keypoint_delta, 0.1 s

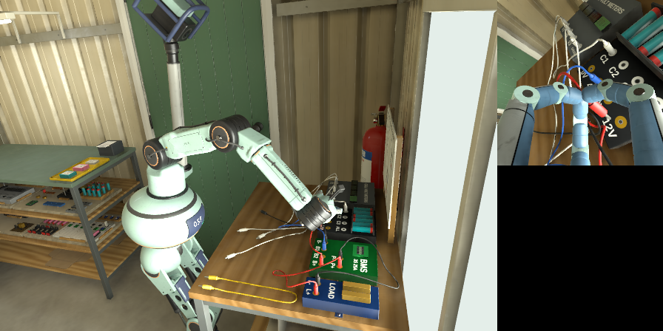R 214 605 1015, 31 42 85, 20 85 -49, 0, tips 0 -5 134, 10 5 133, -5 3 135. Base. Camera 711, -4 39 92, 100 9 0

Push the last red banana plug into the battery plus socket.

R505504502500501499501500499t500507494i491496493m512493490 B500500500
